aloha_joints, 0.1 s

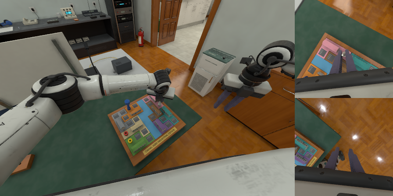R joints 111 87 -111 119 -89 90 -116, 349 -410 948, 0 0 -100, -54 -84 0, 34. L joints 81 -8 -98 71 -116 68 -120, 505 -156 861, 34 -17 -92, -44 -90 0, 12. Torso joints 378. Base. Camera 145 -13 1342, 62 -11 -77, -17 -99 0
[1.409, -0.145, -1.713, 1.241, -2.023, 1.191, -2.096, 0.10, 1.942, 1.524, -1.939, 2.080, -1.557, 1.565, -2.022, 0.27, 0.378, 0.000, 0.000, 0.000]

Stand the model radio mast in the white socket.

[1.401, -0.147, -1.719, 1.236, -2.029, 1.183, -2.096, 0.00, 1.942, 1.524, -1.939, 2.080, -1.557, 1.565, -2.022, 0.27, 0.378, 0.000, 0.000, 0.001]
